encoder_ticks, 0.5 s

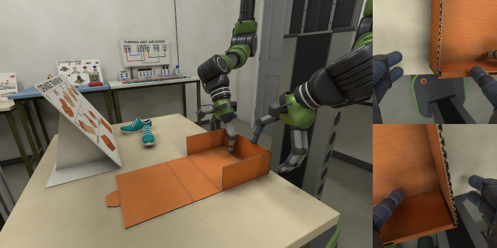R joints -22 -2 85 29 -66 125, 408 -43 814, -13 -10 -99, -33 -93 13, 87, tips 0 -52 146, 12 52 147, -12 51 147. L joints 8 -7 90 54 -92 62, 435 142 852, 21 -26 -94, -23 -95 21, 91, tips 0 57 144, 12 -51 147, -12 -51 147. Torso joints 758. Base. Camera 843 359 1086, -55 -77 -34, -80 59 -5
1802,2025,3012,2383,1298,3470,87,0,-52,146,12,52,147,-12,51,147,2139,1973,3074,2657,998,2753,91,0,57,144,12,-51,147,-12,-51,147,758,0,0,2048

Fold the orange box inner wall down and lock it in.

1804,2028,3009,2383,1295,3470,88,0,-53,145,12,52,147,-12,52,147,2101,1965,3065,2608,1050,2766,73,0,40,147,12,-51,147,-12,-51,147,756,0,0,2048
